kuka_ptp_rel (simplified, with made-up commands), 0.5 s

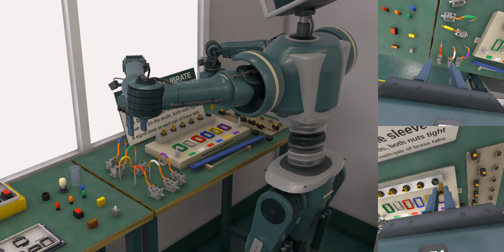R joints 76 33 -82 83 -102 90 -131, 525 -167 129, 0 -1 -100, 0 -100 1, 14. L joints 117 79 -117 119 -86 88 -141, 370 361 213, 0 1 -100, 1 -100 -1, 42. Torso joints 497. Base. Camera -692 1211 849, 64 -65 -42, -71 -70 0

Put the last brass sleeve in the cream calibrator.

R: PTP_REL {A1 -0.83, A2 -2.79, A3 -0.68, A4 -2.26, A5 -0.94, A6 -1.13, A7 0.67}
R: GRIP(7.6)
L: PTP_REL {A1 -0.02, A2 0.01, A3 -0.01, A4 -0.05, A5 0.00, A6 -0.02, A7 -0.06}
